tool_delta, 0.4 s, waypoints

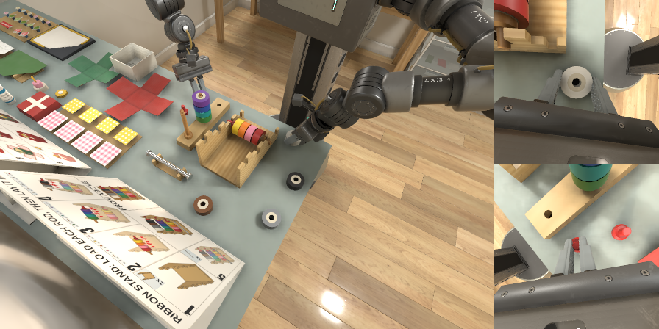R -133 588 640, 24 89 -38, -85 0 -53, 10. L 167 597 486, -33 89 31, 68 0 73, 47. Camera 1437, 3 84 53, 100 -3 0

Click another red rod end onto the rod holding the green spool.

R519501467500500500490 L510490471502498494492
